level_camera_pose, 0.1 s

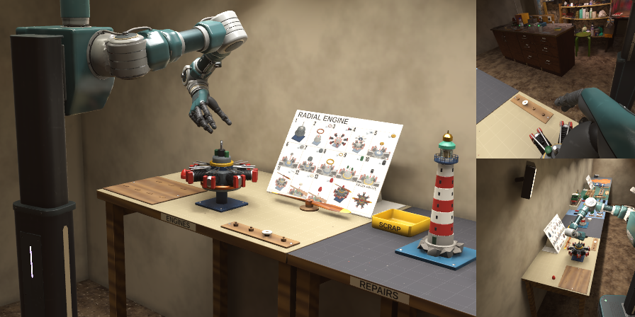R -54 376 2145, 62 73 -30, -43 -1 -90, 96, tips 15 -12 123, 24 105 124, 6 105 126, -10 40 66, -22 39 59. Base. Camera 1433, 0 22 98, 100 0 0
R486594786562573470457499410096t500500500i500500500m500500500r500500500l500500500 B500500500

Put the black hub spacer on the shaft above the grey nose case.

R486594786561574471457500410096t500505501i500497500m500499500
